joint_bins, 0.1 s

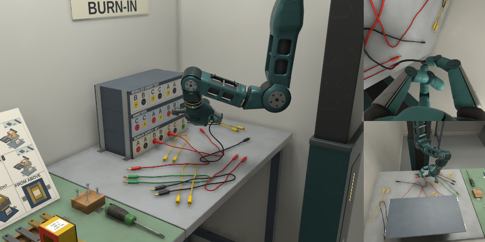R joints -33 -4 113 -20 -111 128, 315 -9 995, -3 -83 -55, -26 -53 81, 19, tips 0 30 107, 11 6 150, -10 6 150. Torso joints 836. Base. Camera -317 1080 1441, 54 -77 -34, -82 -58 -1

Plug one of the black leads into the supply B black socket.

128 133 117 129 136 119 34 128 128 128 128 128 128 128 128 128 128 128 128 128
